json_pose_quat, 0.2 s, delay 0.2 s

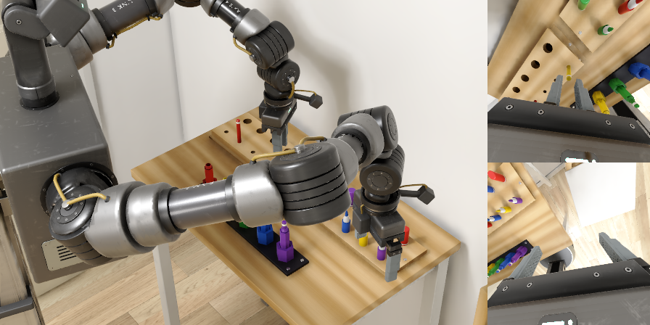R 564 -320 213, 0 0 -100, 0 -100 0, 110. L 568 157 124, 0 0 -100, -68 -73 0, 24. Base. Camera 7 -1245 1316, 24 73 -64, 93 -35 -5
{"right": {"position": [0.564, -0.320, 0.213], "rotation": [0.000, 1.000, 0.000, 0.000], "gripper": 0.110}, "left": {"position": [0.568, 0.157, 0.124], "rotation": [0.001, -0.931, 0.365, -0.001], "gripper": 0.024}, "base": [0.000, 0.000, 0.000]}

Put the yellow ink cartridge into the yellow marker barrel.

{"left": {"position": [0.569, 0.156, 0.107]}}
